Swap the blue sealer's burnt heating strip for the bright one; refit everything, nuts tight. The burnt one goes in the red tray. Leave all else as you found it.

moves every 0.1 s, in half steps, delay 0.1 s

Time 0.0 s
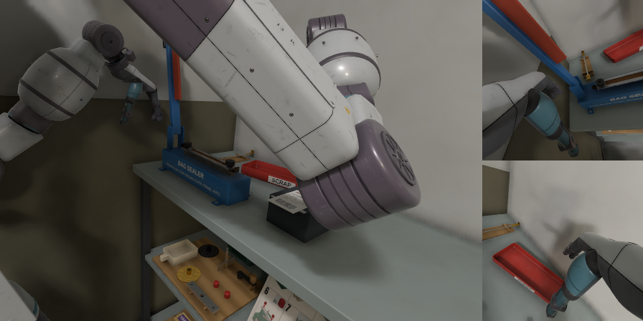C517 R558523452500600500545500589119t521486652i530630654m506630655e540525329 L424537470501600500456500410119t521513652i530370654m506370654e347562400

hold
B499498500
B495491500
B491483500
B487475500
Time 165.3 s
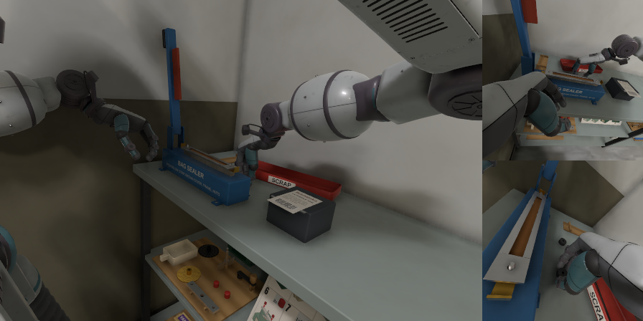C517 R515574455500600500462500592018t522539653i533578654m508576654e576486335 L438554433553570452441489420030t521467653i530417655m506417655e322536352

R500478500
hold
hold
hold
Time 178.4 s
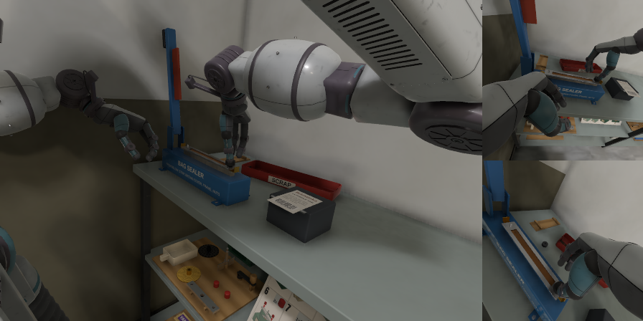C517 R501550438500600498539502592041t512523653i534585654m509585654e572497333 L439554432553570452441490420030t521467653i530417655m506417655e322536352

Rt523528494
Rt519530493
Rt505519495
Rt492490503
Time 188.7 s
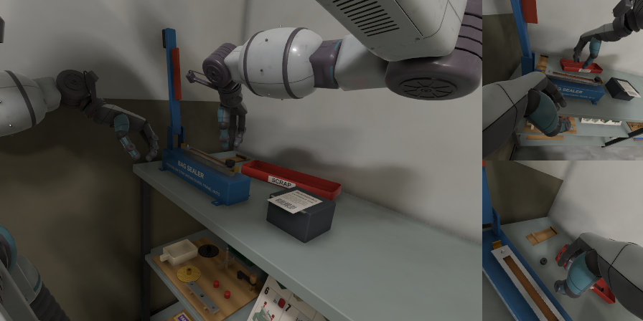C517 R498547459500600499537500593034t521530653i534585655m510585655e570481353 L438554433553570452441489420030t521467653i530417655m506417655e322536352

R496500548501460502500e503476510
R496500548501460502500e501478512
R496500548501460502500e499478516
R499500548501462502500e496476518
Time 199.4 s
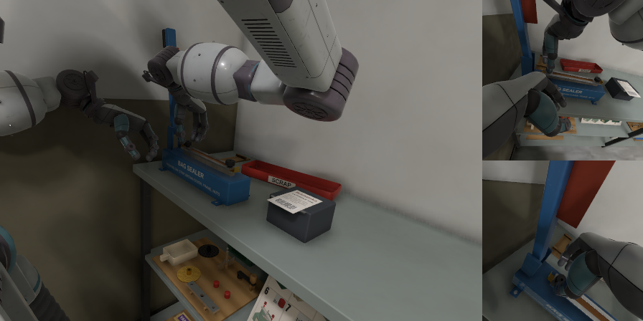C517 R464550476499600500563500578042t521523654i534585654m509585655e537498382 L438554433553570452441490420030t521467653i530417655m506417655e322536352

R515502526t501511499
R526502521t500512498
R531504512t498512498
R534504499t495509498
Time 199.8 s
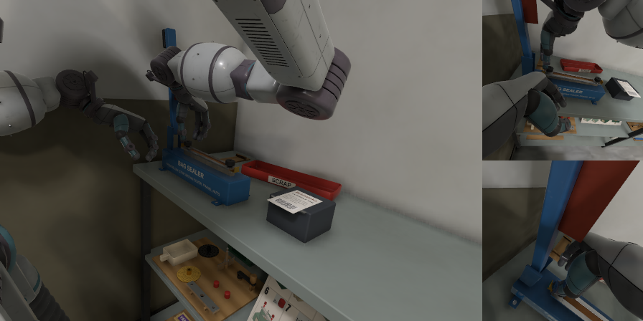C517 R466550480499600500564501577034t528531653i534585654m509585655e537497383 L438554433553570452441489420030t521467653i530417655m506417655e322536352

R532504486t492507499
R523502478t492501500
R511502474t495498500e519498486
R495500474t497496500
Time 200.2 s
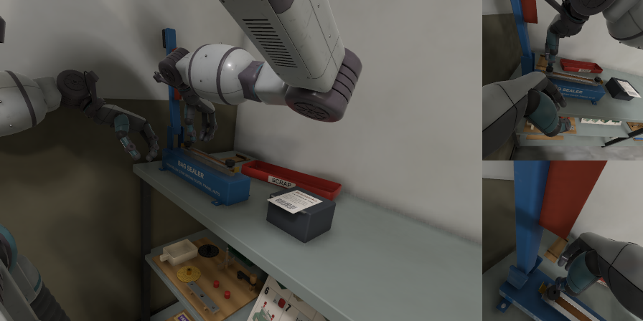C517 R471550478499600500564500577026t521539652i534585654m509585655e541497379 L439554433553570452441489420030t521467653i530417655m506417655e322536352

R488502474t498493501
R480502483t500492502
R473502490t502491502
R468502501t504489502
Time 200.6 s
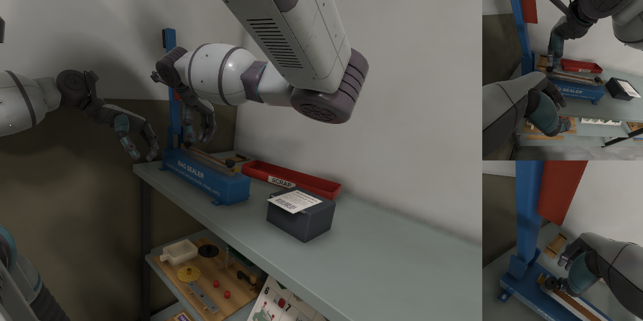C517 R469550473500600501564500577027t516538651i534585654m509585655e541498379 L439554433553570452441489420030t521467653i530417655m506417655e322536352

R470504510t507489502
R476506521t509492502
R485506526t510496502e480494520
R500508530t509499501
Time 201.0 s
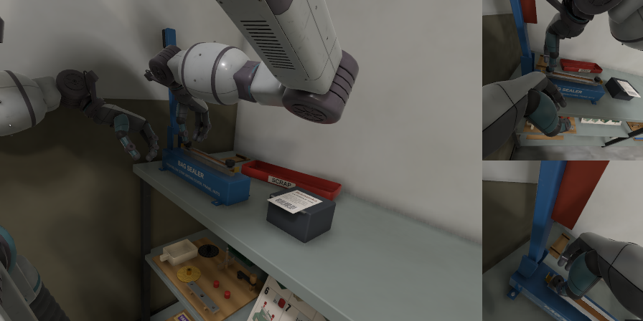C517 R464550475499600500563500577039t517526653i534585654m509585655e537498382 L438554433553570452441489420030t521467653i530417655m506417655e322536352

R512506529t507502501
R521506522t504506500
R528504511t501508499
R532502499t498509499
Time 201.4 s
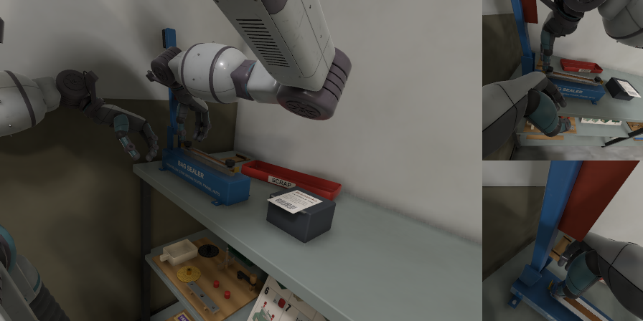C517 R466550480499600500563501577041t528523655i534585654m509585655e537497383 L438554433553570452441489420030t521467653i530417655m506417655e322536352

R530502490t494509499
R526502481t491507499
R520504473t485505499
R506504468t486498500e518498487
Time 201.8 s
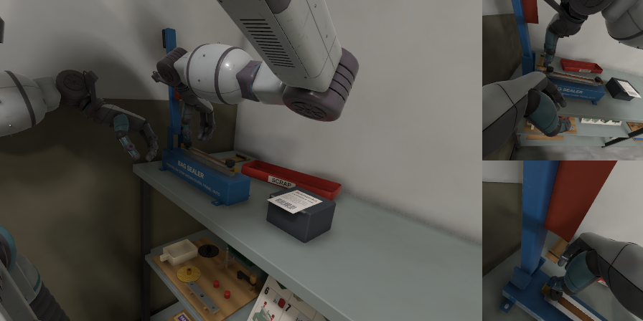C517 R471550478499600501564500577026t528539652i534585654m509585655e541498379 L438554433553570452441489420030t521467653i530417655m506417655e322536352

R490504470t488494500
R479504478t490489501
R470504487t494487502
R468502501t499488502
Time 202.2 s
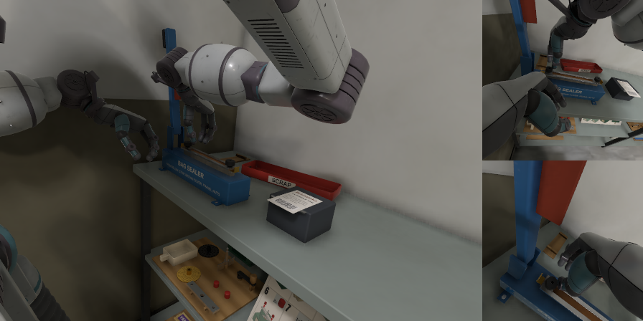C517 R468550473500600501564500577029t514536651i534585654m509585655e541498379 L439554433553570452441489420030t521467653i530417655m506417655e322536352

R471502512t503489502
R478504521t506492502
R488504527t509496502
R499504528t511501501
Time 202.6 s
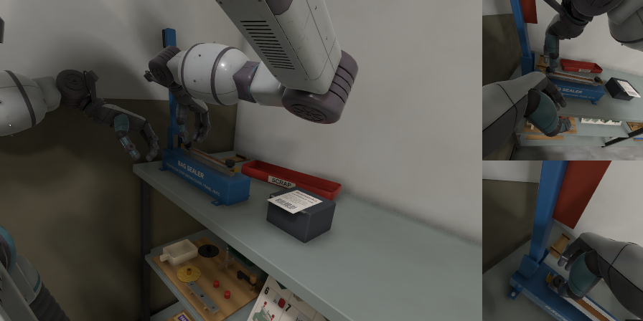C517 R464550476500600500563500577043t513522653i534585654m509585655e537498382 L438554433553570452441489420030t521467653i530417655m506417655e322536352

R510506527t511505501
R521506522t509509500e506490501
R530506513t505511499
R534506502t501512499
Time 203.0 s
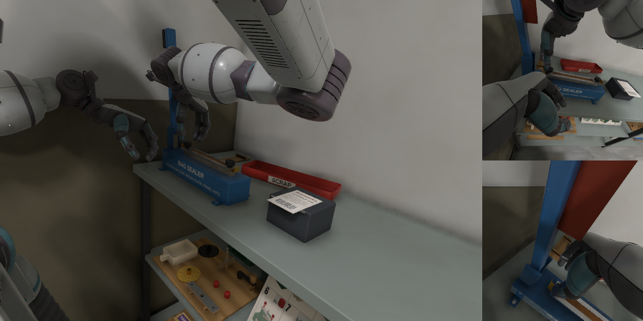C517 R466550480499600500563501577043t527522655i534585654m509585655e537497383 L438554433553570452441490420030t521467653i530417655m506417655e322536352

R531506492t495513498
R526506481t492511498
R520506473
R503504470t489500500
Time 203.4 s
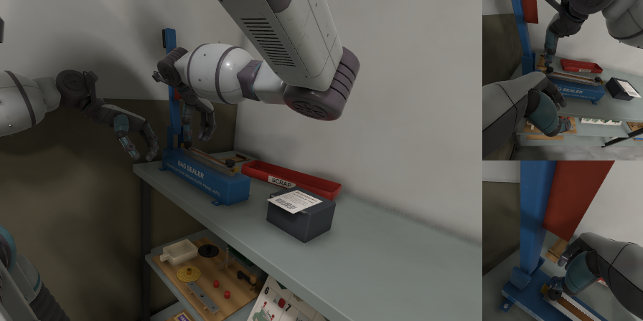C517 R471550477499600500564500577026t527539652i534585654m509585655e541497379 L438554433553570452441489420030t521467653i530417655m506417655e322536352

R490504473t490495501
R477504480t491491502
R472504489t495488502e488502511
R470504500t499488502e483498518
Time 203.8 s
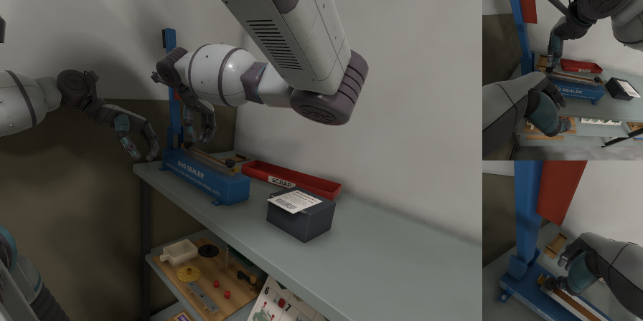C517 R468550473500600501564500577026t515539651i534585654m509585655e541498379 L439554433553570452441489420030t521467653i530417655m506417655e322536352

R472504509t503487502
R477504520t506489502
R486506528t509492502
R499506528t510496502
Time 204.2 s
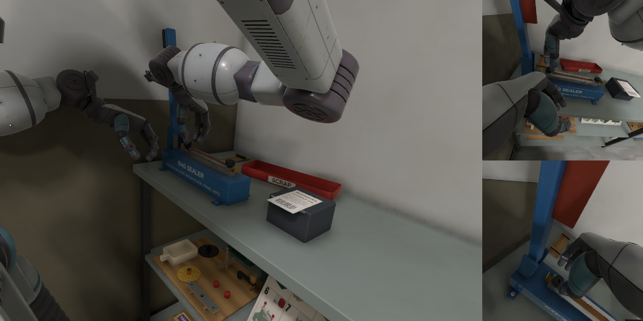C517 R465550475500600500563500577038t513527652i534585654m509585655e537498382 L438554433553570452441489420030t521467653i530417655m506417655e322536352

R510508527t511499502
R518510521t510502501
R525510514t510507500
R528510504t509513499
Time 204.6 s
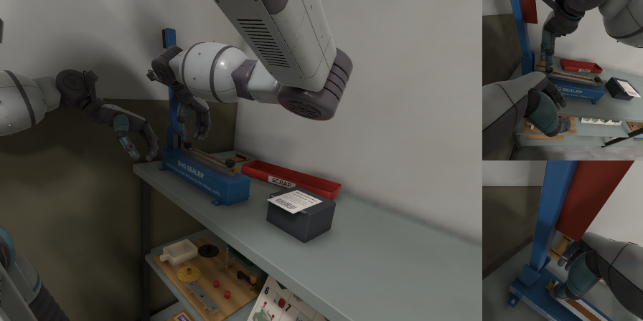C517 R466550479499600499563502578049t520516655i534585654m509585655e537497383 L438554433553570452441490420030t521467653i530417655m506417655e322536352

R529510496t507518499
R526510488t503523498e521498484
R520510483t499526497e518498484
R510510480t496528496e513502488
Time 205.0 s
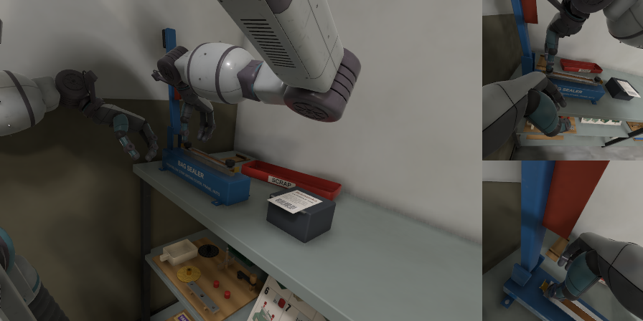C517 R469550476498600499563502577047t530518655i534585654m509585655e541497380 L438554433553570452441490420030t521467653i530417655m506417655e322536352

R500512480t494528495e506506491
R492512486t493526495
R488510494t491523495
R485510504t490519495
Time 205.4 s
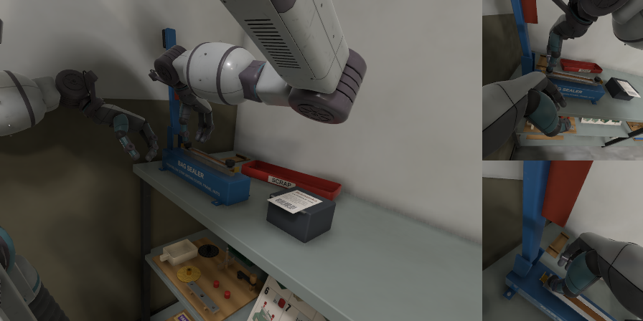C517 R467550473498600500563501577032t528532653i534585654m509585655e540498379 L438554433553570452441490420030t521467653i530417655m506417655e322536352

R485510514t491515496
R491510524t494512496
R497508530t497510497
R507508532t502509498
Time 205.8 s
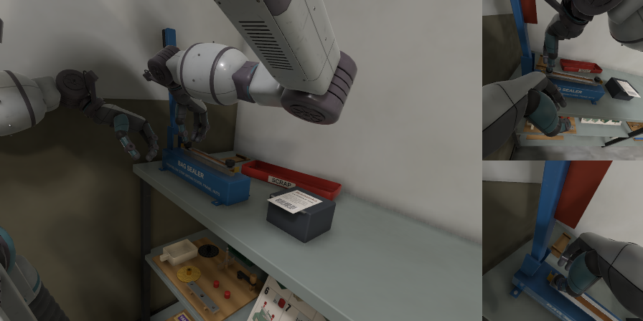C517 R464550475499600500563501577030t515535652i534585654m509585655e537499382 L438554432553570452441490420030t521467653i530417655m506417655e322536352

R515508534t506511498
R515508526t510514498
Rt512518498
Rt514522497
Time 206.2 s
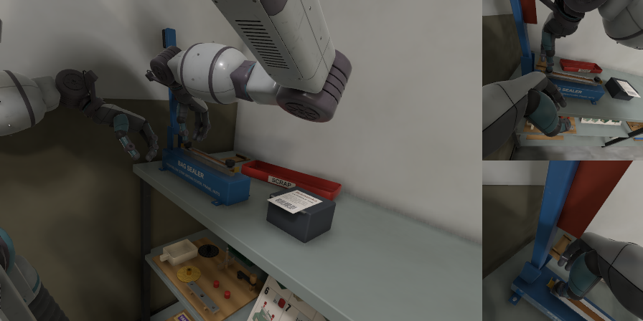C517 R465550478499600499563502577041t511524653i534585654m509585655e536498383 L438554432553570452441490420030t521467653i530417655m506417655e322536352

Rt516523497
Rt518525496
Rt519527495
Rt520528495
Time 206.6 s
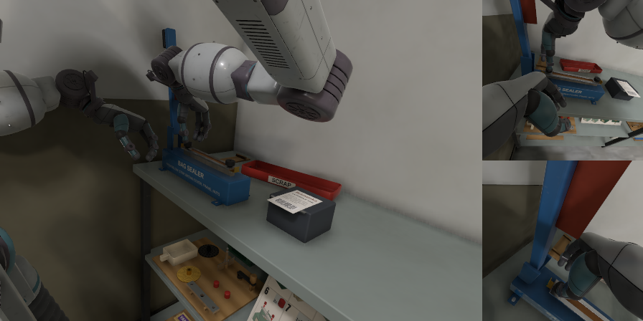C517 R465550478499600498563502578041t513523653i534585654m509585655e536498383 L438554432553570452441490420030t521467653i530417655m506417655e322536352

Rt520530494
Rt521531493
Rt521532492
Rt521533492
